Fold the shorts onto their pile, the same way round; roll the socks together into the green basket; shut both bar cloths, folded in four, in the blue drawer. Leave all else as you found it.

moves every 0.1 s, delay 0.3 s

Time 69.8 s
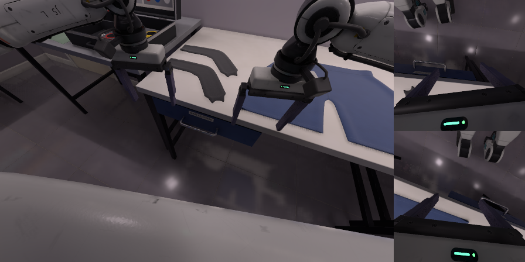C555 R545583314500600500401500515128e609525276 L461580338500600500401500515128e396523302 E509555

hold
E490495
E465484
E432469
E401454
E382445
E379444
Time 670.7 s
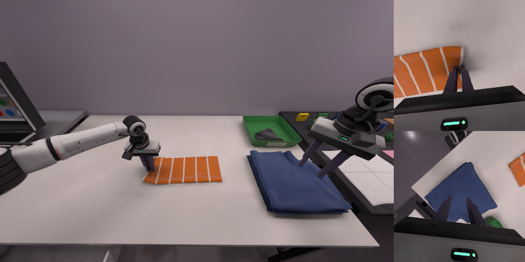C540 R594596315500600500430500571045e632526250 L444638342500600500400500500011e396557286 E500540

hold
hold
hold
hold
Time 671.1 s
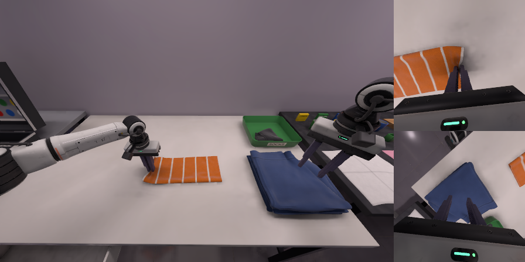C540 R594596315500600500430500571045e632526250 L444638342501600500400501500008e395557286 E500540

hold
L501496500
L503488500499500501500
L506483500
L506482500500500501500
L507483500
L508483500
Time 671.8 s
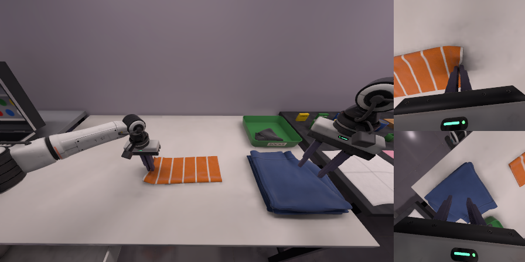C540 R594596315500600500430500571045e632526250 L445635342500600500400500500007e396555287 E500540

L510484500
L512484501
L514483501500499500500
L514483500
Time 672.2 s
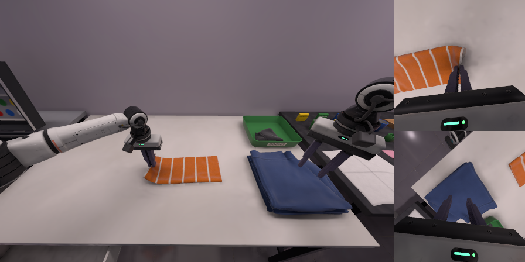C540 R594596315500600500430500571045e632526250 L448627342499600500400499500007e397552288 E500540

L516484501
L518486501499499500500
R500500500 L519487501
L520488500
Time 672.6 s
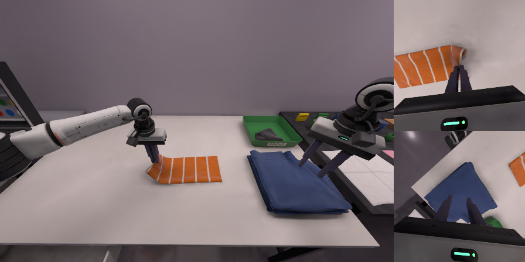C540 R594596315500600500430500571045e632526250 L454620342499600500400499499007e401549291 E500540

L521489500
L523489501500499500500
L525490501
L526491501
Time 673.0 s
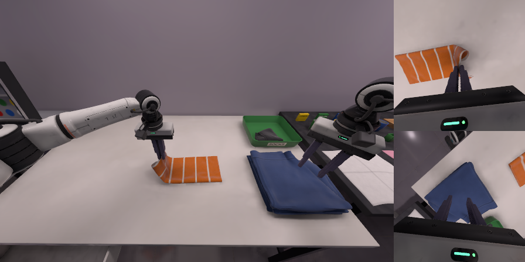C540 R594596315500600500430500571045e632526250 L463614343499600499400499499007e407547295 E500540

L526493501
L526495501501499500500
L525497501
L525500501
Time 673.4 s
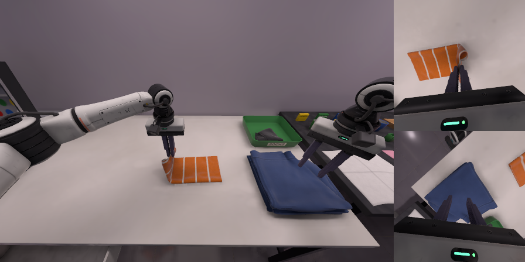C540 R594596315500600500430500571045e632526250 L472610343499600499400499498007e414546297 E500540

L525504501
L526507501500499500500
L525509501
L524511501
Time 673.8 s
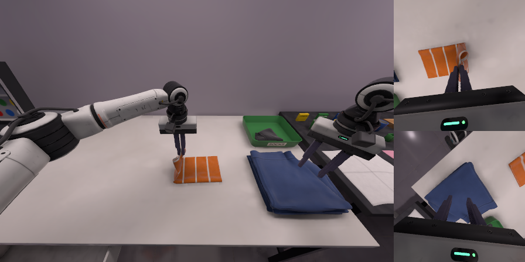C540 R594596315500600500430500571045e632526250 L483609344499600500400499497007e423545300 E500540

L523512501
L522512501
L520512501501499500500
L519512501
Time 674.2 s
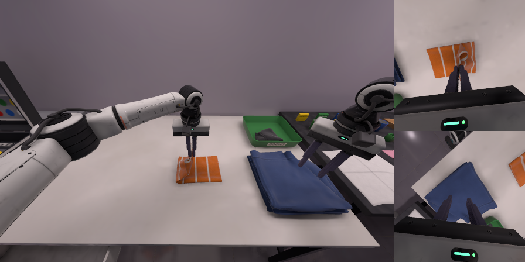C540 R594596315500600500430500571045e632526250 L494613344499600499400499496007e434546301 E500540

L517513501
L516514501500499500500
L515515501
L514516500
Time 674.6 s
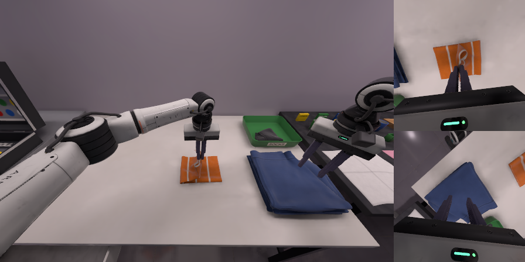C540 R594596315500600500430500571045e632526250 L505619345499600500400499495007e445549301 E500540

L512515501
L512515501
L511515500
L510515500
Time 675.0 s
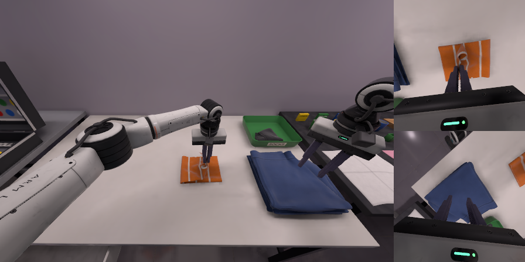C540 R594596315500600500430500571045e632526250 L510625345499600499400499494007e451551300 E500540

L509516501
L508515500
L505508500
hold
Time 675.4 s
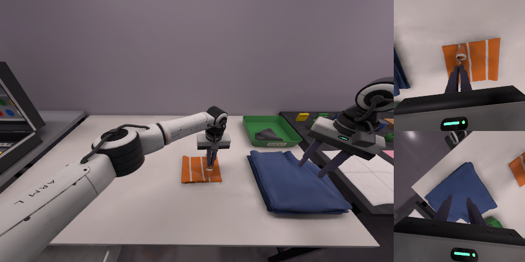C540 R594596315500600500430500571045e632526250 L516632345499600499400499494007e460555297 E500540

hold
L500501500500499500500
hold
L504500500
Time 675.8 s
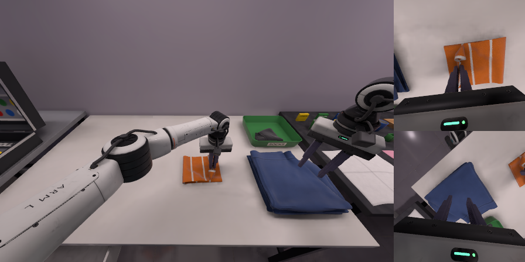C540 R594596315500600500430500571045e632526250 L517635345499600500400499494007e462556296 E500540

L506499501
L506499501
L504499500
hold
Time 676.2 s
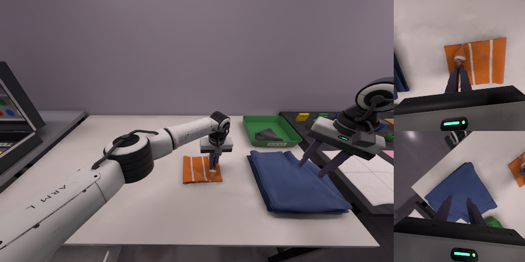C540 R594596315500600500430500571045e632526250 L518635345499600499400499493007e463556296 E500540

hold
L500500501
hold
hold
L501500500500500500540
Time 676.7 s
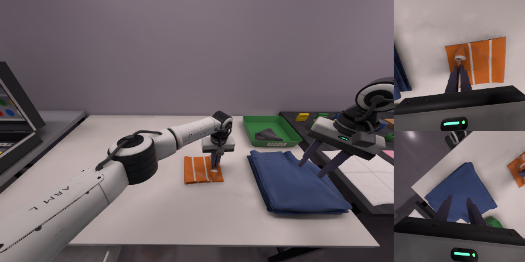C540 R594596315500600500430500571045e632526250 L520635345499600500400499493007e466555295 E500540

L501500500500500500540
L500500499500500500540
L500500499500500500540
L500500500500500500523
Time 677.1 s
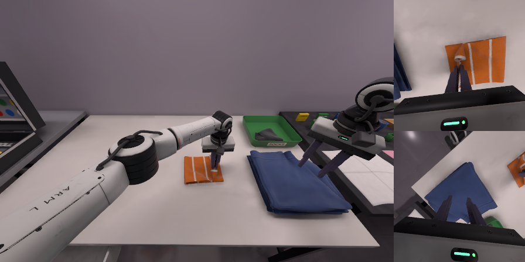C540 R594596315500600500430500571045e632526250 L520635345499600500400499493007e467555295 E500540

hold
L500500500
hold
hold
